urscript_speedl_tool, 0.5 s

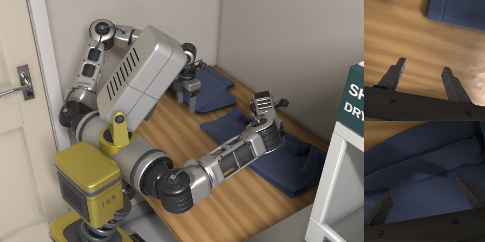R 338 1038 1303, 26 94 22, 67 -1 -75, 110. L 26 928 1354, 0 100 0, 55 0 -83, 65. Base. Camera 1900, 1 60 80, 100 -1 0

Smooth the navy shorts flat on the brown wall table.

speedl(in_tool([-0.007, 0.000, 0.031, 0.00, 0.00, 0.00]), a=5) # right
rq_move(0) # right
speedl(in_tool([0.000, 0.000, 0.000, 0.00, 0.00, 0.00]), a=5) # left
rq_move(105) # left
set_base([0.000, 0.000, 0.000])
